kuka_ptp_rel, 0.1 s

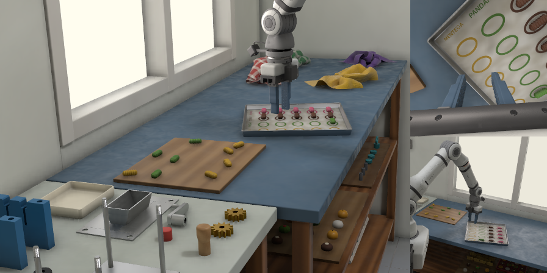R joints 47 43 102 0 34 -7, 425 -400 72, 0 0 -100, -64 -77 0, 41. Torso joints 543. Base. Camera 609 1238 490, 1 -96 -29, -100 0 -5

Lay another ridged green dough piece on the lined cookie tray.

PTP_REL {A1 -1.96, A2 0.72, A3 -1.52, A4 -0.78, A5 0.65, A6 6.85}
